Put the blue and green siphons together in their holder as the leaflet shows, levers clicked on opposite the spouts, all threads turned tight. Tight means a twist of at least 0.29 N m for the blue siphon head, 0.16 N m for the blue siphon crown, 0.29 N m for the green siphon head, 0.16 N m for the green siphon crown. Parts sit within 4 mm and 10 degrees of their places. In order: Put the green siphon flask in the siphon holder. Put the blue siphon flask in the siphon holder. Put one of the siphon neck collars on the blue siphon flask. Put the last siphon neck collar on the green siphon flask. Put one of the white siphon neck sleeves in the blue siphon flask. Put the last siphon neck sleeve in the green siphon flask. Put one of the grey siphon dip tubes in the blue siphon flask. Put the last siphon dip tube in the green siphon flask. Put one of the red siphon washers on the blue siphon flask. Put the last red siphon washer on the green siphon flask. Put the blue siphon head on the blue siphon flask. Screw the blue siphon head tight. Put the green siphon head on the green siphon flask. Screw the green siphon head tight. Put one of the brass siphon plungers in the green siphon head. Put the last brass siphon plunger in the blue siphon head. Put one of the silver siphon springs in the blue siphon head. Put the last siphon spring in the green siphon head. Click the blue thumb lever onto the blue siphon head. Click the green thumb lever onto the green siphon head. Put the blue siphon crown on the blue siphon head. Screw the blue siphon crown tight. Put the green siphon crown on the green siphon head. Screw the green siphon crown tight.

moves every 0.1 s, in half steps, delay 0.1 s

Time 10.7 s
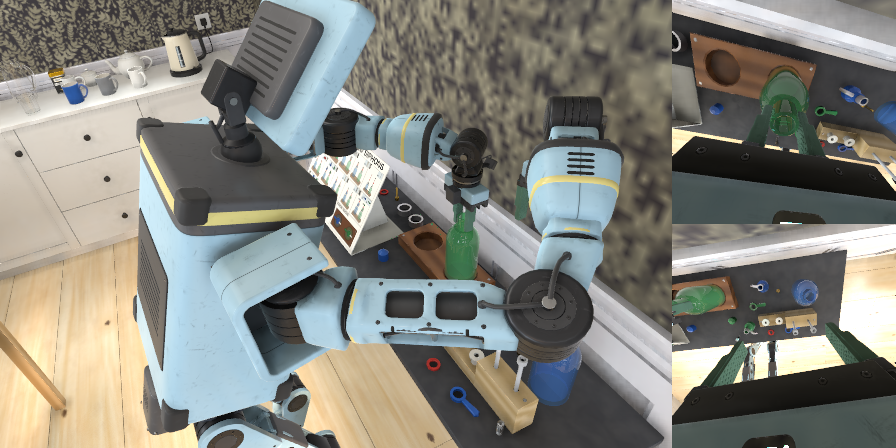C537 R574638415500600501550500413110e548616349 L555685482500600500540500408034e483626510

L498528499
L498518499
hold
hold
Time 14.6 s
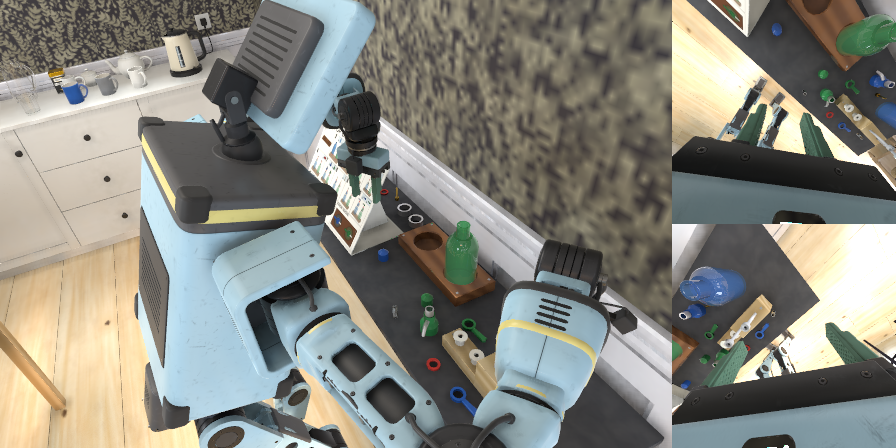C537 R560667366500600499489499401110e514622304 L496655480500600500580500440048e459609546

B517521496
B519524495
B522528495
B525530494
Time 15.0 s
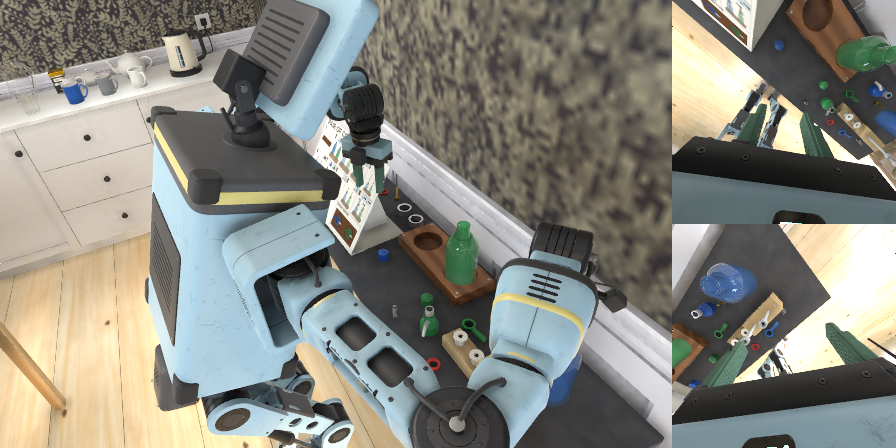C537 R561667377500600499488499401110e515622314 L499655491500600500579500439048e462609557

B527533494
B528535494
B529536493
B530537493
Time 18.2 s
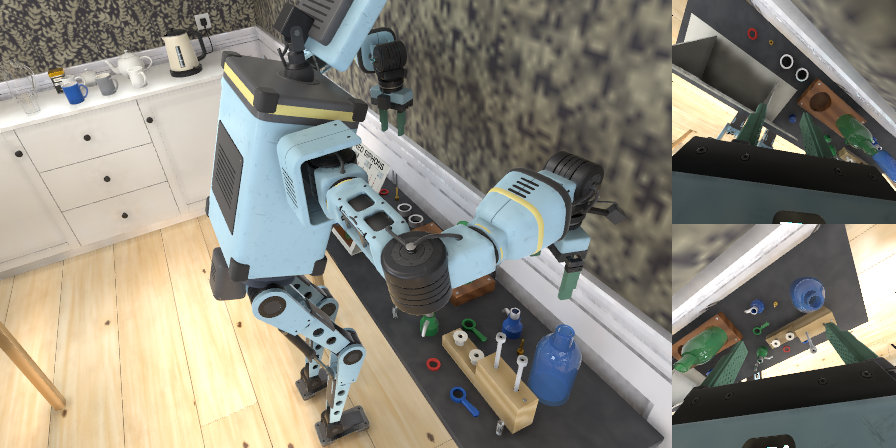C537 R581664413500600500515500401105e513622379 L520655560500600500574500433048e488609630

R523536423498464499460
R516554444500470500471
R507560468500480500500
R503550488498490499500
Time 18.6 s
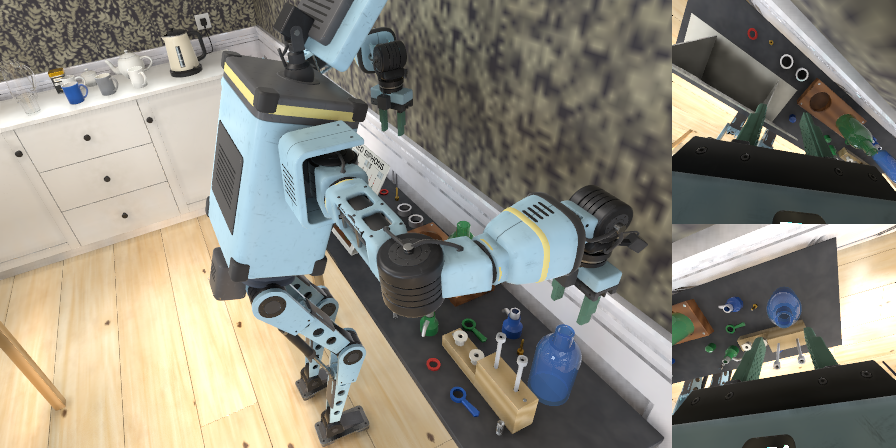C537 R585673399500600501537501407054e511622378 L520655560500600500574500433048e488609630

R502534496498496499500e499508497
R500518500
R500508500
hold
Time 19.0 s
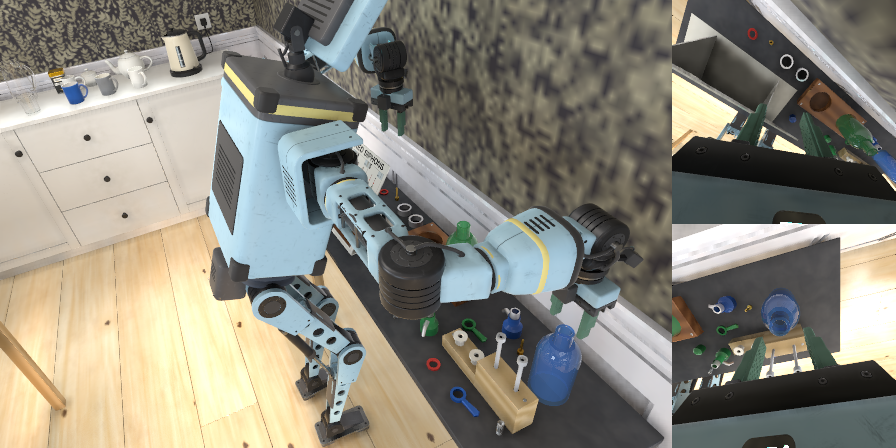C537 R585679398500600500540500408054e510623378 L520655560500600500574500433048e488609630

hold
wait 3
R502508505
R504518511
R503532512
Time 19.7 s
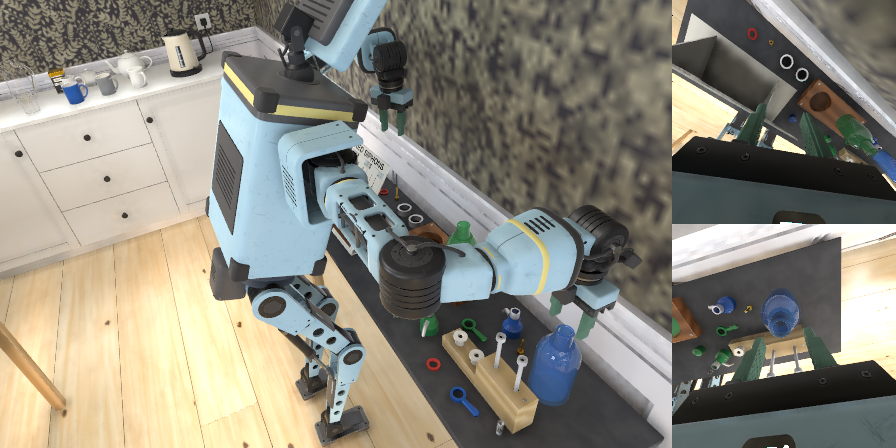C537 R586680399500600500540500408054e511623378 L520655560500600500574500433048e488609630

R502542510
R502546505
R501544503
R500534500
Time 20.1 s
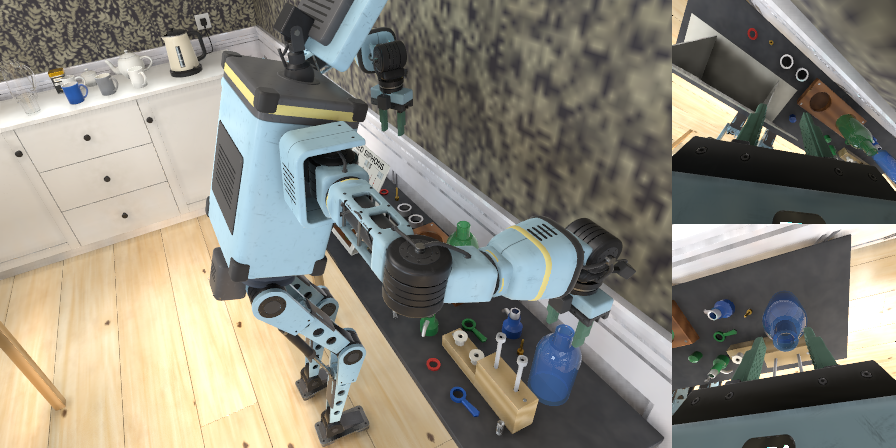C537 R586689400500600500540500408054e512623379 L520655560500600500574500433048e488609630

R500522500
R500512500
R500506500
R500502500
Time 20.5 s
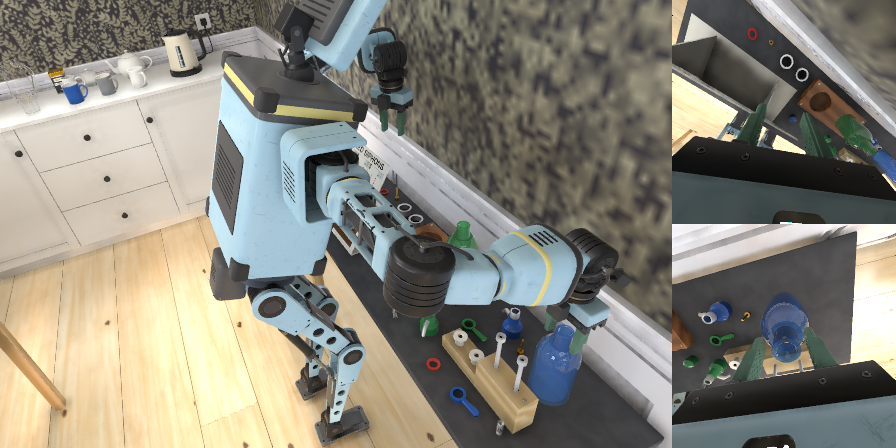C537 R586694401500600500540500408054e513623379 L520655560500600500574500433048e488609630

hold
R500500500500500500460
R500500500500500500460
R500500500500500500460
R500500500500500500467
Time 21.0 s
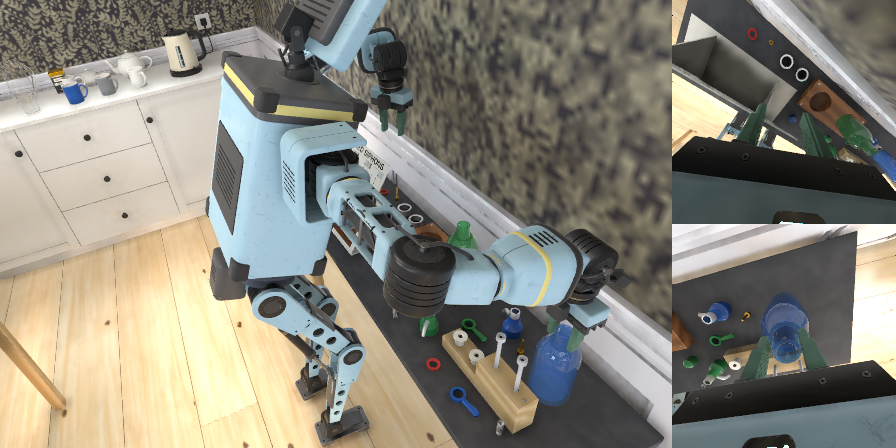C537 R586694401500600500540500408033e513623379 L520655560500600500574500433048e488609630

hold
hold
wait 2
R499484502
R499464502
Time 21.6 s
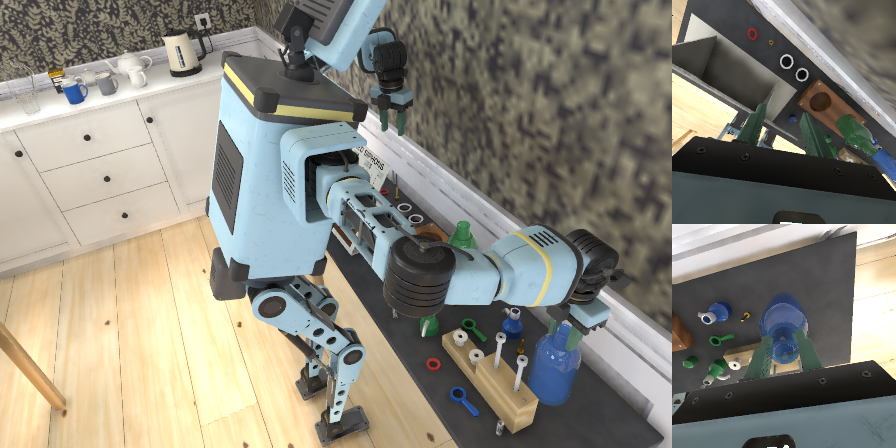C537 R586694400500600500540500408033e513623379 L520655560500600500574500433048e488609630

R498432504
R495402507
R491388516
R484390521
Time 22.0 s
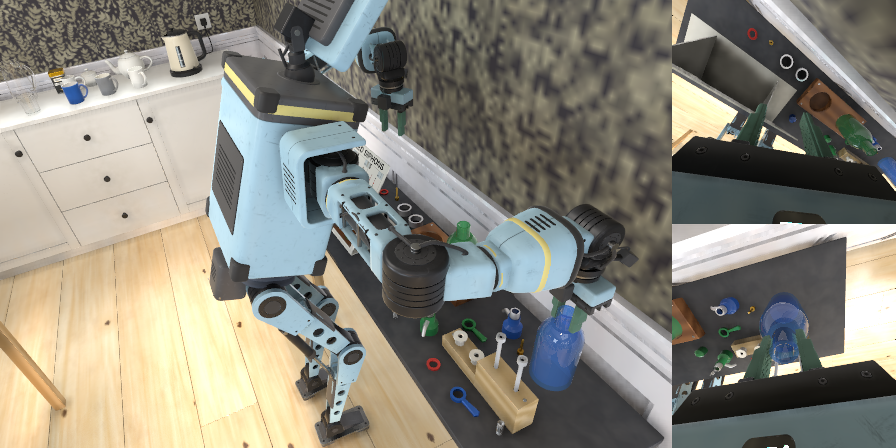C537 R585678401500600500540500408033e512622379 L520655560500600500574500433048e488609630

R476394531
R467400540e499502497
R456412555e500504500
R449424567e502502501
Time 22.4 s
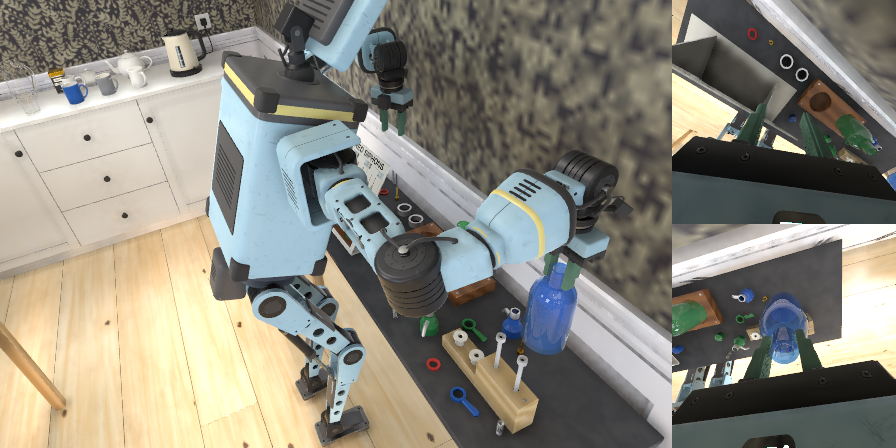C537 R579657408500600499540500408033e511622378 L520655560500600500574500433048e488609630

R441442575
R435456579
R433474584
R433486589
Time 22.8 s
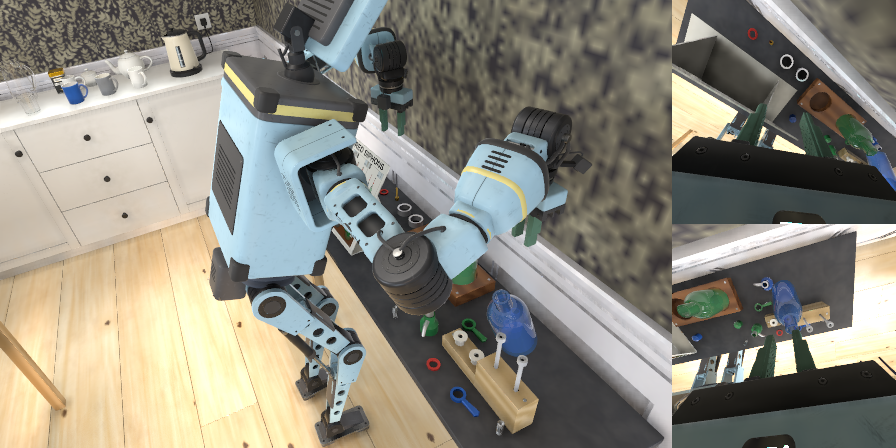C537 R566645424501600499540499408016e511622379 L520655560500600500574500433048e488609630

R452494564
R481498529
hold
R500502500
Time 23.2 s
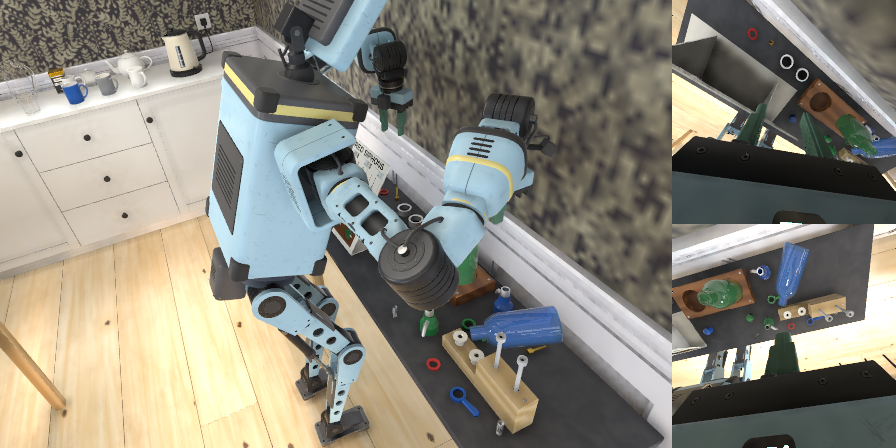C537 R558644434500600499540499408000e514621380 L520655560500600500574500433048e488609630

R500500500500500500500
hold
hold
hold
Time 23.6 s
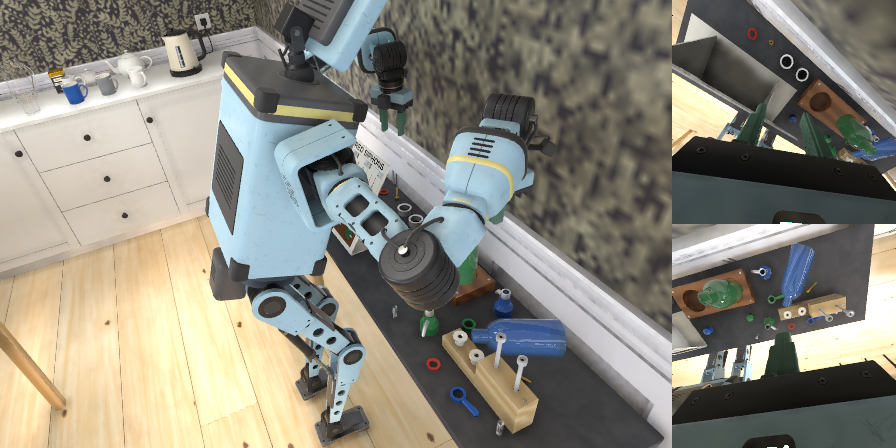C537 R558644434500600499540499408000e514621380 L520655560500600500574500433048e488609630

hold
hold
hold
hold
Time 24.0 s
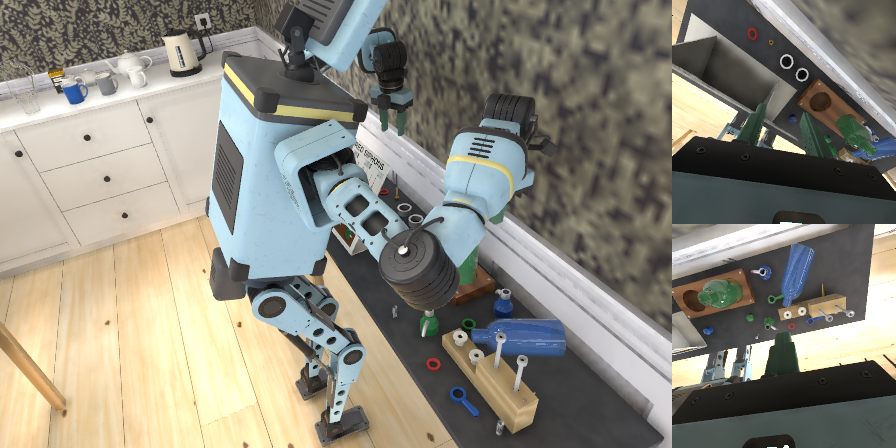C537 R558644434500600499540499408000e514621380 L520655560500600500574500433048e488609630

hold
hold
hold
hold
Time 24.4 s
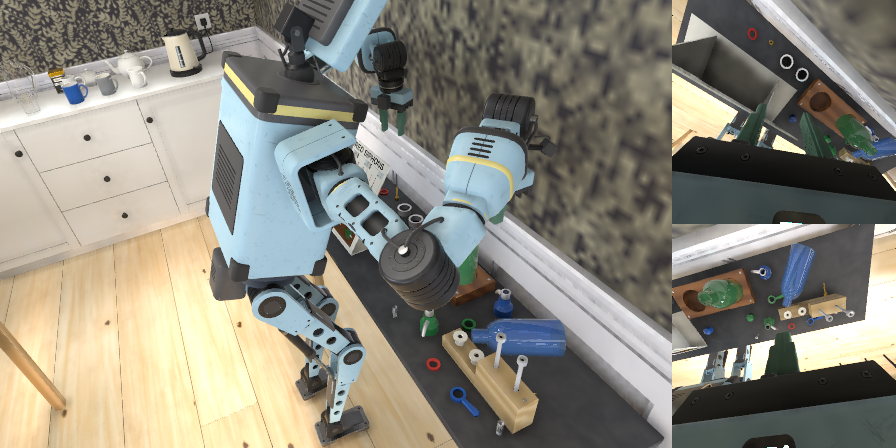C537 R558644434500600499540499408000e514621380 L520655560500600500574500433048e488609630

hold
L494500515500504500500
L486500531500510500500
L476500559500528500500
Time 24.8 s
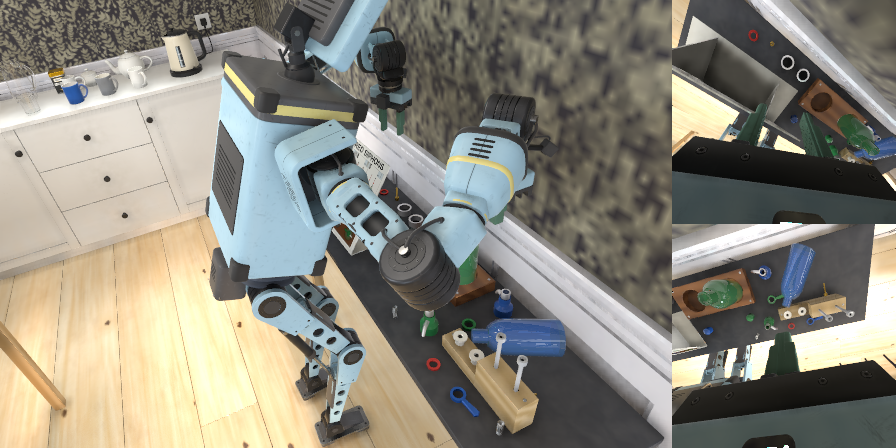C537 R558644434500600499540499408000e514621380 L519655562500600500573500432048e487610631

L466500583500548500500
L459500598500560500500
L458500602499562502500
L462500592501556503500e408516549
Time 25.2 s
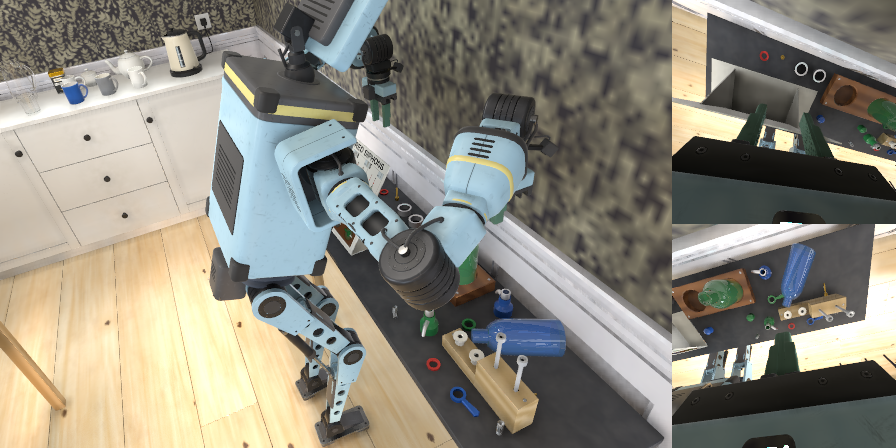C537 R558644434500600499540499408000e514621380 L511655580501600499544499410048e473614643

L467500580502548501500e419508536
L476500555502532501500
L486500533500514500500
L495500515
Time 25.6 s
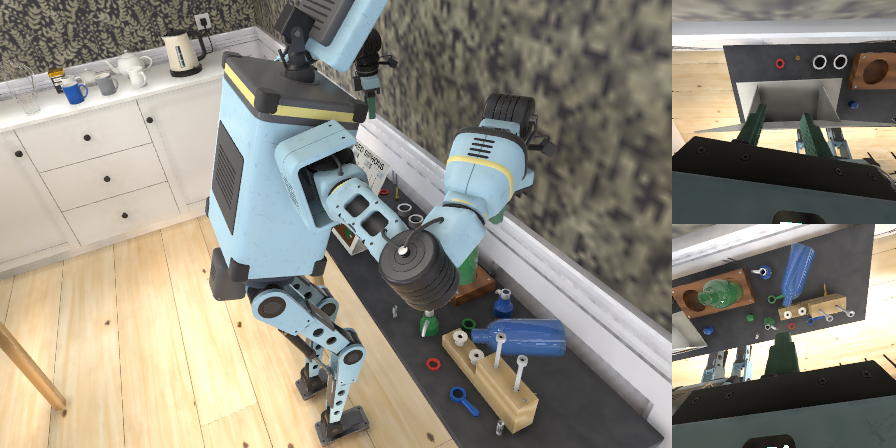C537 R558644434500600499540499408000e514621380 L505655595500600500516500401048e456617651

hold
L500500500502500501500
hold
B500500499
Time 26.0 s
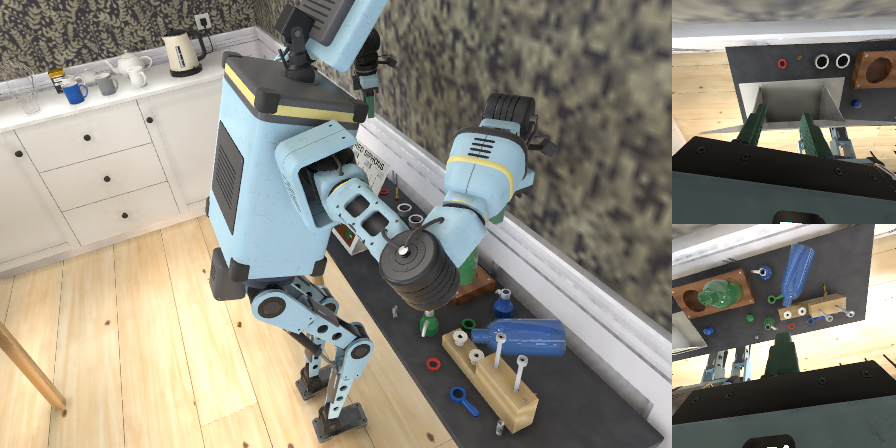C537 R558644434500600499540499408000e514621380 L504655596500600500515500401048e454617652

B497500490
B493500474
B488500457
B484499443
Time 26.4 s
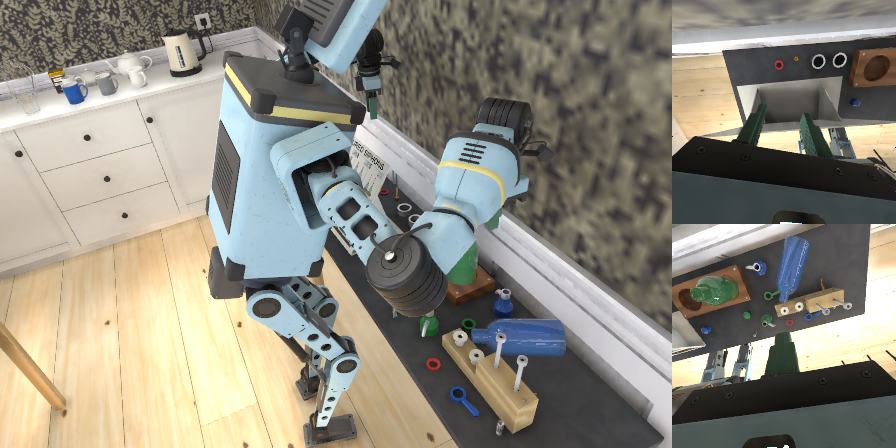C537 R553644428500600499535499406000e508621377 L507655592500600500510500401048e457617651

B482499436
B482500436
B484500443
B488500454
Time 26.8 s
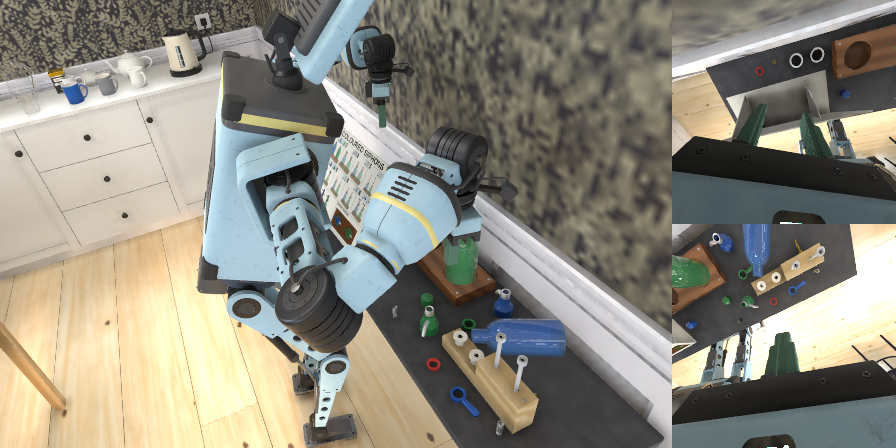C537 R528644406500600499517499402000e477621365 L514655576500600500492500400048e476617643

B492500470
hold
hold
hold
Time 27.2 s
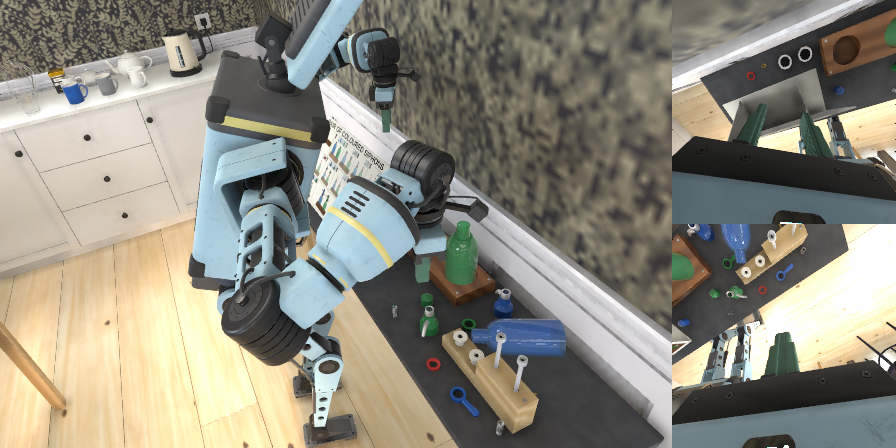C537 R518644399500600499510499401000e459621361 L516655569500600500484500401048e485617638

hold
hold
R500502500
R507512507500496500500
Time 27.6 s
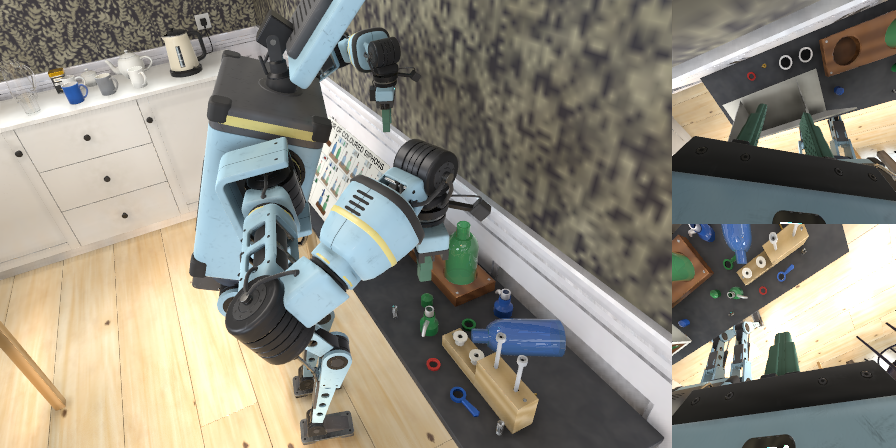C537 R518644399500600499510499401000e460621361 L516655570500600500485500401048e485617638

R517522514500488504500
R524536521497468510500
R528546525497446514540
R530548525494432515540
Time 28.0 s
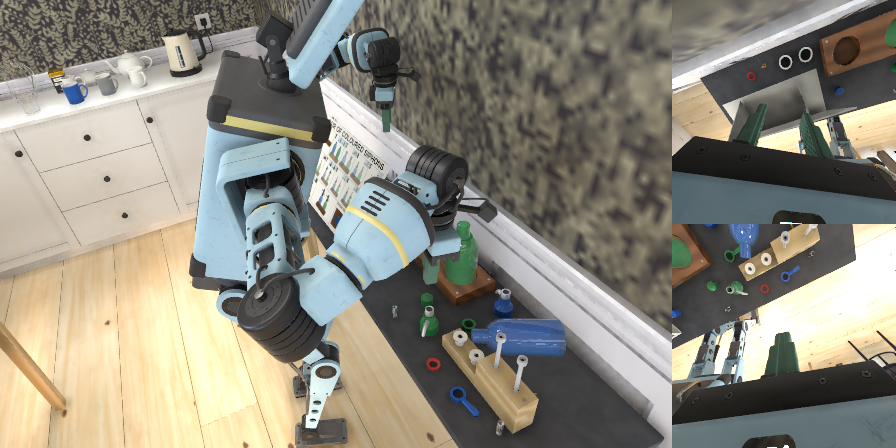C537 R522650403496600497527499404000e464621361 L516655570500600500485500401048e485617638

R528544523492428517540
R528542521488426517538
R530542521486426515500
R532544521485426512500
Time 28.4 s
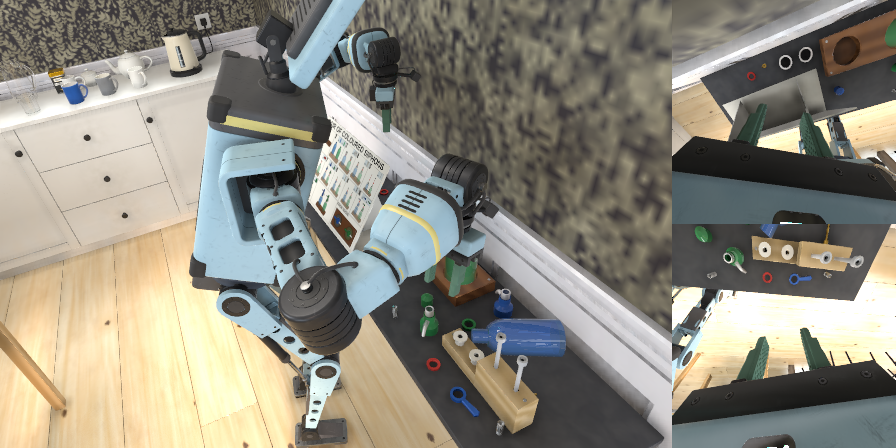C537 R528659408488598486573499432052e477622364 L516655570500600500485500401048e485617638

R532542519483428510500e554506522
R532542519481426508500
R534542520481426504500
R536544520482426502500
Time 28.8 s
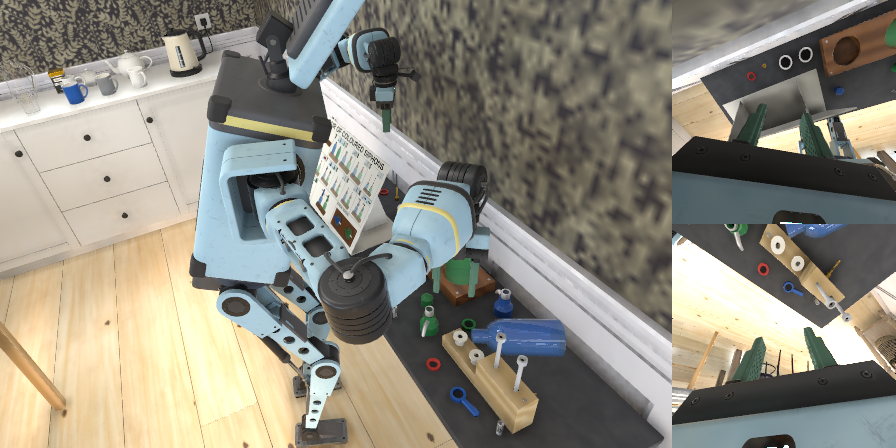C537 R535668412494594467598499480054e489624369 L517655570500600500485500401048e485617638

R536544520480426500500
R538544522480426496500
R538544522483428494500
R536546522483426492500e502510502
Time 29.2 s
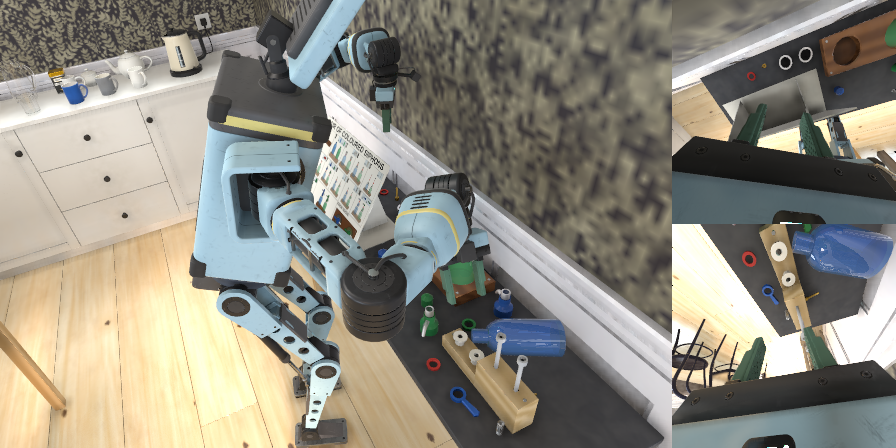C537 R543678417516588456594499534054e496628373 L517655570500600500485500401048e485617638

R536546524483426488500
R534546524485426486500
R532548523488426485500
R530550523490426483500
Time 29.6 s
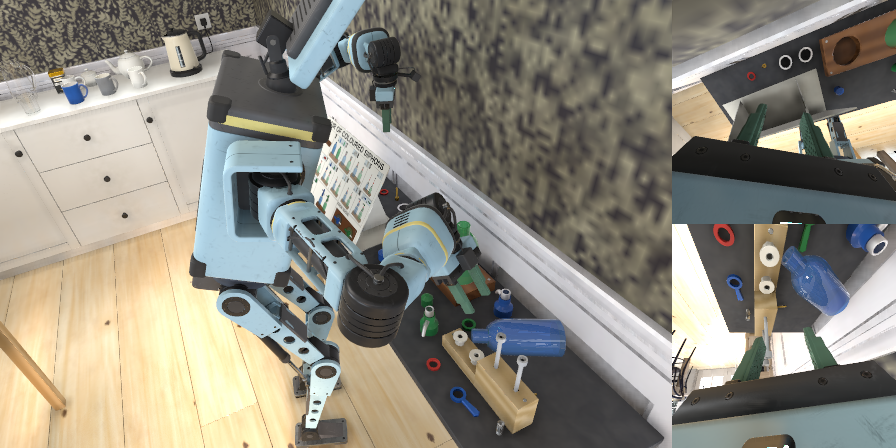C537 R551688422546581463562500578054e495631373 L517655570500600500485500401048e485617638

R526552523492428483500
R520560518493440485500
R513564513497454488500
R505550507501474492500
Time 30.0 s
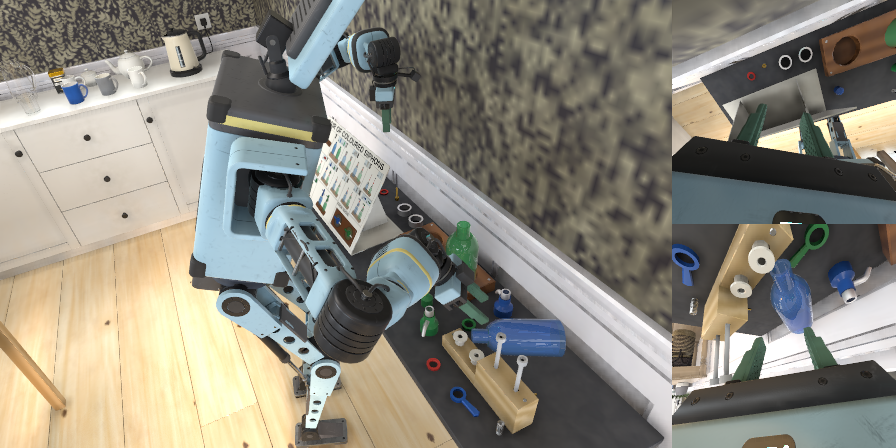C537 R556700427567573486519501598054e487634369 L516655570500600500485500401048e485617638

R502534500500490496500
R500520498
R500510500
hold
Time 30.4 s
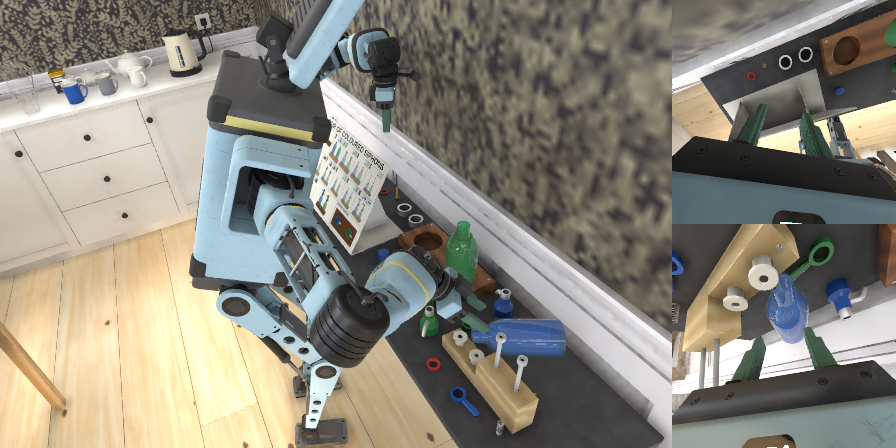C537 R557707427570571492511500599054e486636369 L516655570500600500485500401048e485617638

hold
hold
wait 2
R503512506
R505524513500502500500e525508513
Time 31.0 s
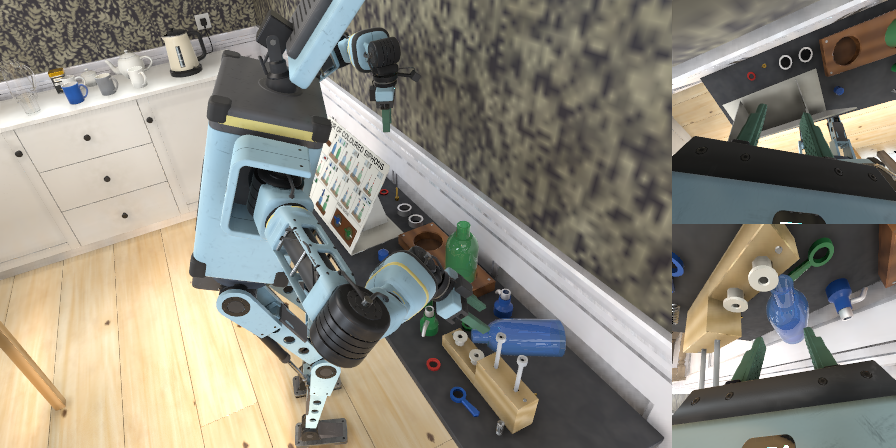C537 R557707428570571492511500599054e486636369 L516655570500600500485500401048e485617638

R505540513
R505548509
R500556504
R500552502
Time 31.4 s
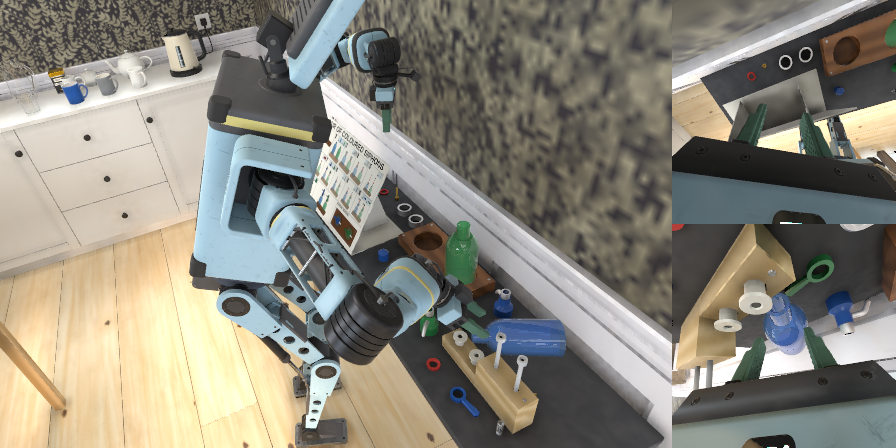C537 R558716430570571491512500599054e491640372 L517655570500600500485500401048e485617638

R500542500
R500528500
R498516500
hold
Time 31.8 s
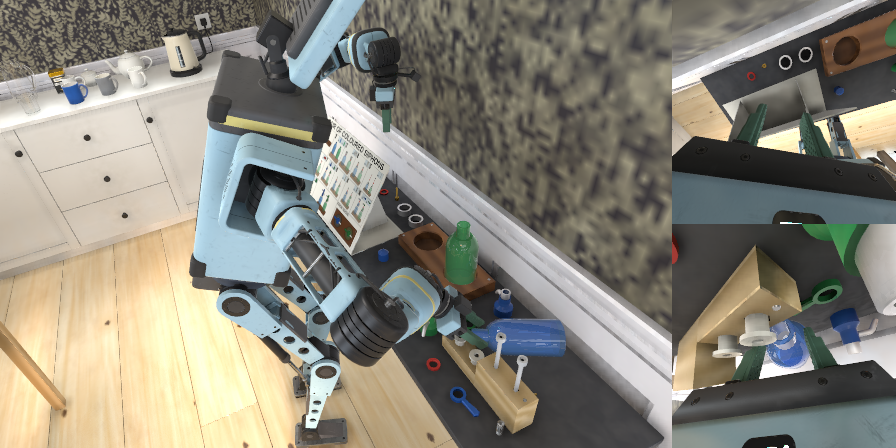C537 R558724430570571491512500599054e493644374 L517655570500600500485500401048e485617638

R500502500
R500500500500500500460
R500500500500500500460
R500500500500500500460
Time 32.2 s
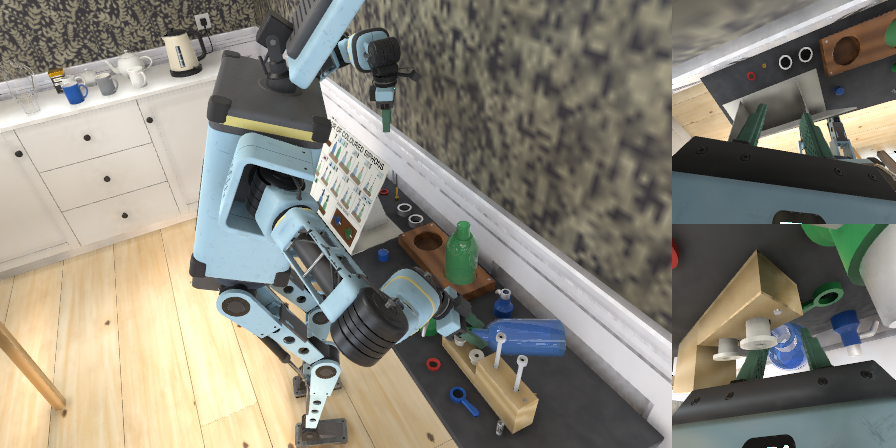C537 R557725430570571491512500599039e493644374 L516655570500600500485500401048e485617638

R500500500500500500468
hold
hold
R498492500501500506500
R494482501503500512500
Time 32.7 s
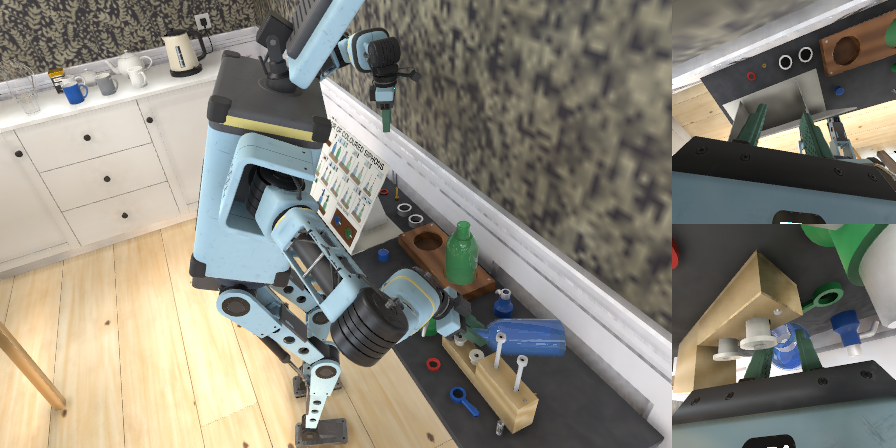C537 R557725430570571491512500599032e493644374 L516655570500600500485500401048e485617638

R488468501502500520500
R484456502503502528500
R486448503505502533500
R488444503504500535500
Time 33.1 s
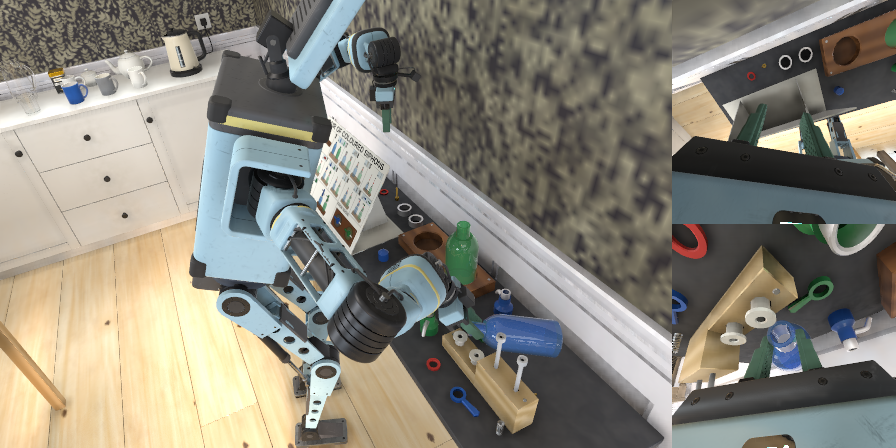C537 R555718430555583492513500599032e492639373 L516655570500600500485500401048e485617638

R492448503509500533500
R494452501513502530500
R496458500517506528500
R500462500520510524500
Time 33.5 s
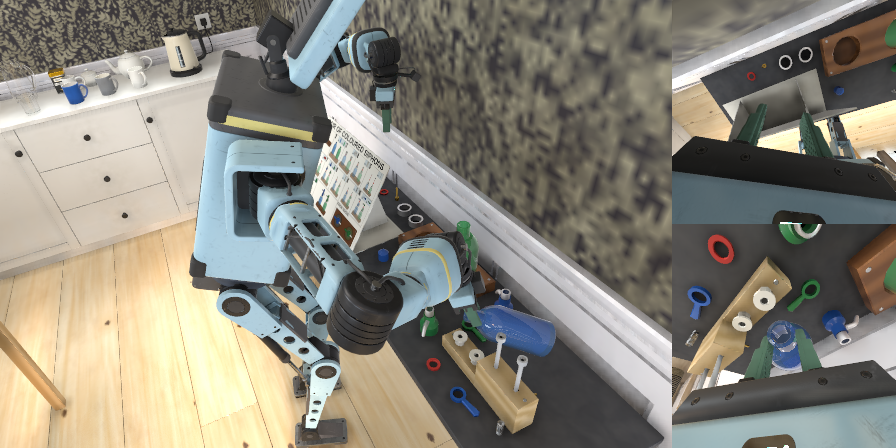C537 R553707430532595499514496599032e492632371 L517655570500600500485500401048e485617638

R502466500522512522500
R502466500520512522500
R504468500520514522500e506484503
R506470501518514522500
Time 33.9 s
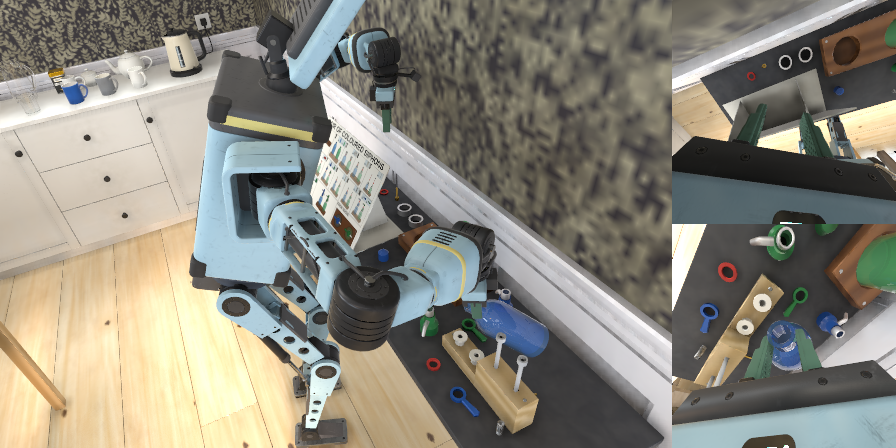C537 R553700431513598512524485596032e491629371 L517655570500600500485500401048e485617638

R508472501516514522500
R508476501516514520500
R510478499516516520500
R510478497516516520500
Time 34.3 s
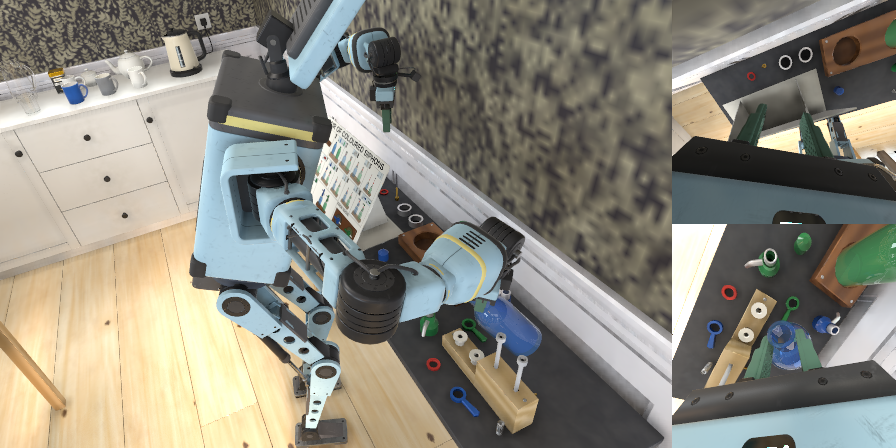C537 R554695431497597524537478590032e494627372 L517655570500600500485500401048e485617638

R510480499514516522500
R512482499512516521500
R518486498512518521500
R524488497512518519500
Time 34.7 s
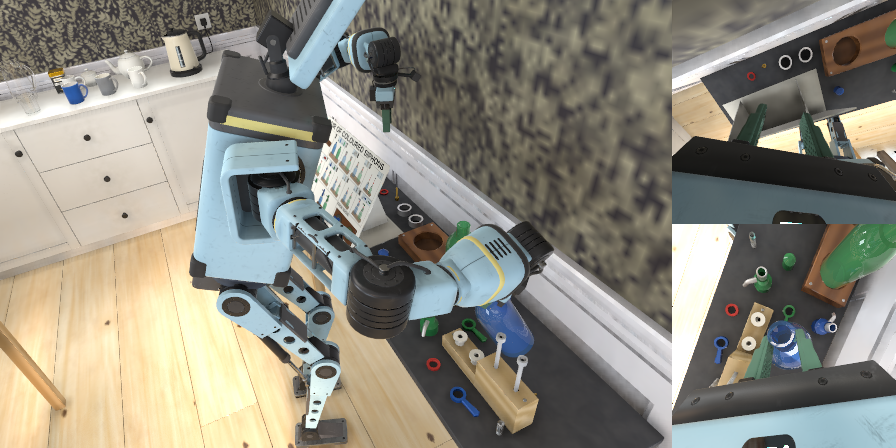C537 R557692430482592535552478583032e498628375 L517655570500600500485500401048e485617638

R533490495510518519500
R539492496510518521500
R541494496510520523500
R543496494508520523500
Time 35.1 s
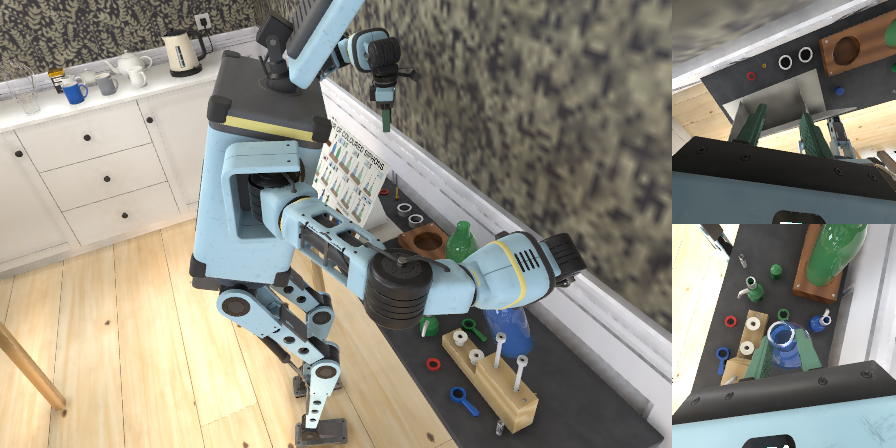C537 R564690430472584546566482573032e505630380 L517655570500600500485500401048e485617638

R543498494506520523500
R543500494507520525500
R539502496506520523500
R535504496504516519500
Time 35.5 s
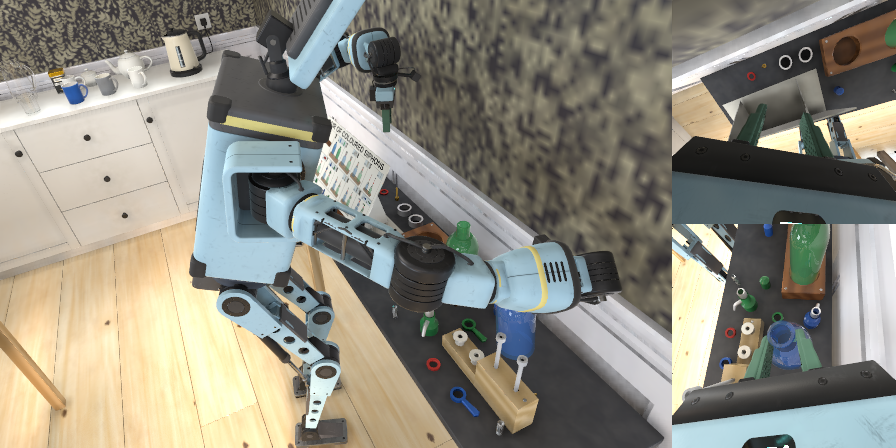C537 R573691429464575555579493561032e516634391 L517655570500600500485500401048e485617638

R523502496503512514500
R512500499501508510500
R506500499
hold
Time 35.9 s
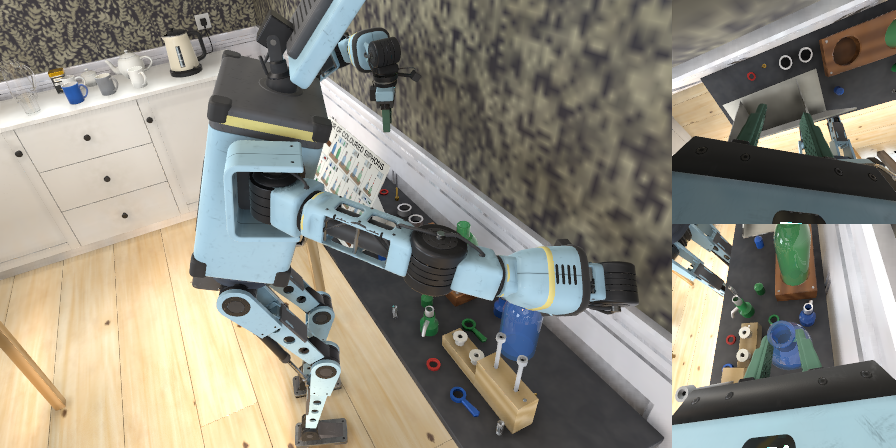C537 R578691428462571559584500555032e523637402 L517655570500600500485500401048e485617638

R500498500
hold
R500500500502500502526
hold
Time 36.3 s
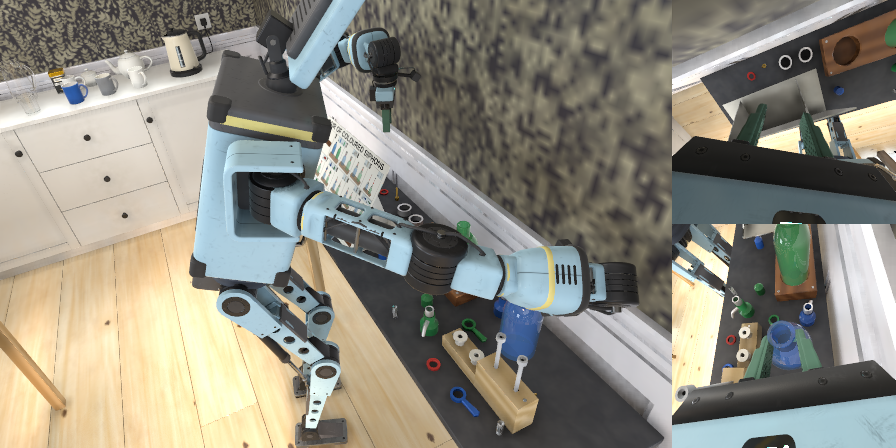C537 R578691428462571559584500555033e523637403 L517655570500600500485500401048e485617638

hold
hold
hold
hold
R500486500
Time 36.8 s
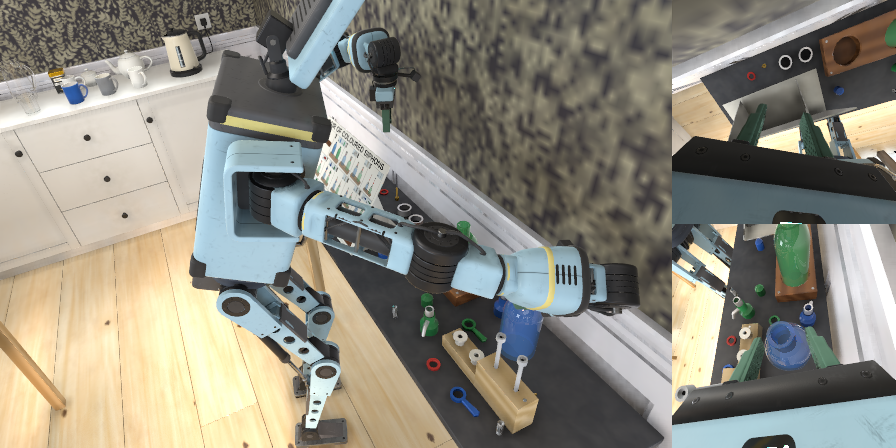C537 R578691428461570559584500555058e524637404 L516655570500600500485500401048e485617638

R500470500
R502454500498504498500e489466473
R502450500496510498500
R506458501490528495500
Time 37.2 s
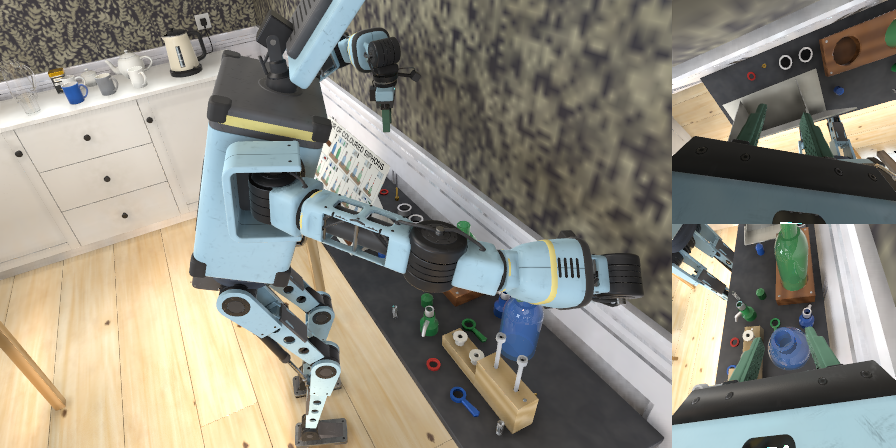C537 R578684428463571559585500553058e523634401 L517655570500600500485500401048e485617638

R508474501485544492500
R510478497479558492500
R512478497475568493496
R512476497472572497500e441464446
